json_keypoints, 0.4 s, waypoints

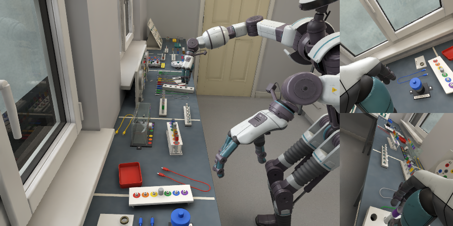R 685 -492 91, 1 4 -100, 33 94 4, 28, tips 22 34 153, 34 82 155, 9 83 154. L 489 674 308, 0 0 -100, -90 -44 0, 119, tips 22 14 152, 30 -130 154, 6 -130 154. Base. Camera 643 1279 777, 8 -88 -48, -99 -11 4
{"right": {"points": [683.8, -496.2, 210.6, 677.3, -514.8, 89.8, 693.2, -469.1, 91.6], "thumb": [21.5, 33.7, 153.1], "index": [34.0, 82.4, 154.6], "middle": [8.8, 82.6, 154.5]}, "left": {"points": [489.4, 673.8, 427.9, 426.9, 643.6, 307.8, 551.9, 704.4, 308.0], "thumb": [21.5, 13.6, 151.9], "index": [29.9, -129.6, 153.6], "middle": [5.8, -130.1, 154.5]}, "base": [0.0, 0.0, 0.000]}

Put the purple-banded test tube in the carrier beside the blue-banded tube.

{"right": {"points": [683.8, -496.2, 210.7, 679.4, -509.1, 90.1, 691.3, -474.8, 91.5], "thumb": [21.6, 39.6, 153.2], "index": [34.0, 75.3, 154.6], "middle": [8.8, 75.4, 154.5]}, "left": {"points": [489.3, 673.8, 427.9, 426.8, 643.6, 307.8, 551.8, 704.5, 307.9]}, "base": [0.0, 0.2, 0.000]}
